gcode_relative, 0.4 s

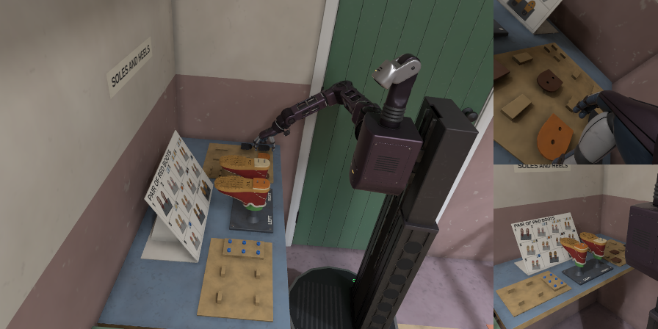R 471 -400 819, 0 0 -100, 99 14 0, 68, tips 13 -1 104, 20 80 105, 6 80 105, -8 34 56, -18 33 50. Base. Camera 350 1012 1676, 12 -82 -56, -98 -18 6

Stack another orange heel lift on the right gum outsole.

G91 G1 X-3.5 Y5.3 Z-15.6 A0.3 B0.4 C-0.5 S68.4
